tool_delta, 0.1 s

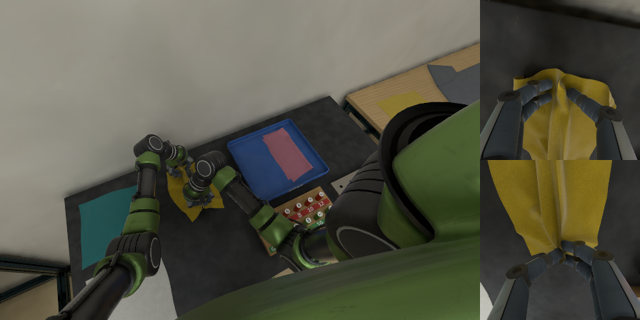R -143 806 286, 1 100 0, 85 -1 53, 0, tips 0 -4 141, 12 8 144, -12 7 144. L -246 844 440, -2 100 -1, 87 2 50, 21, tips 0 19 145, 12 -19 147, -12 -19 147. Base. Camera 861, 0 86 50, 100 0 0

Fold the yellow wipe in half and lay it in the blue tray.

R500500500t500518489i500482491m500484492 L500501502500500500487t500492497i500508497m500509497 B500500500
